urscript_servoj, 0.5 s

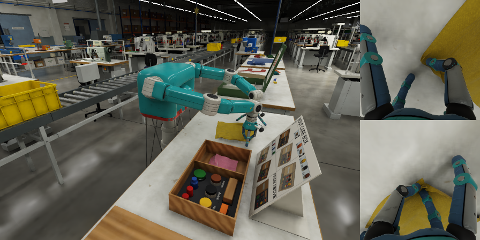R joints 81 11 -76 46 83 -80 -130, 554 -32 15, 0 1 -100, -100 0 0, 0, tips 0 -7 124, 76 0 122, 0 6 125, -75 0 122. L joints 77 37 -81 68 -93 76 -43, 556 190 14, 1 1 -100, 0 -100 -1, 34, tips 0 24 123, 95 0 110, 0 -24 123, -96 0 108. Torso joints 434. Base. Camera 555 -1097 616, -35 83 -43, 92 39 -1
servoj([1.4149, 0.1939, -1.3268, 0.7990, 1.4535, -1.3944, -2.2742]) # right
rq_move(255) # right
set_thumb([0.000, -0.007, 0.124]) # right
set_index([0.076, 0.000, 0.122]) # right
set_middle([0.000, 0.006, 0.125]) # right
set_ring([-0.075, 0.000, 0.122]) # right
servoj([1.3440, 0.6429, -1.4156, 1.1938, -1.6242, 1.3272, -0.7518]) # left
rq_move(186) # left
set_thumb([0.000, 0.024, 0.123]) # left
set_index([0.095, 0.000, 0.110]) # left
set_middle([0.000, -0.024, 0.123]) # left
set_ring([-0.096, 0.000, 0.108]) # left
set_torso([0.434])
set_base([0.000, 0.000, 0.0000])

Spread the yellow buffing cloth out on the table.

servoj([1.4129, 0.1925, -1.3275, 0.7962, 1.4532, -1.3931, -2.2759]) # right
set_thumb([0.000, 0.008, 0.116]) # right
set_index([0.075, 0.000, 0.122]) # right
set_middle([0.000, -0.015, 0.112]) # right
set_ring([-0.076, 0.000, 0.122]) # right
servoj([1.3306, 0.6899, -1.4145, 1.2203, -1.6225, 1.3220, -0.7736]) # left
rq_move(187) # left
set_index([0.097, 0.000, 0.108]) # left
set_base([0.000, 0.000, -0.0004])
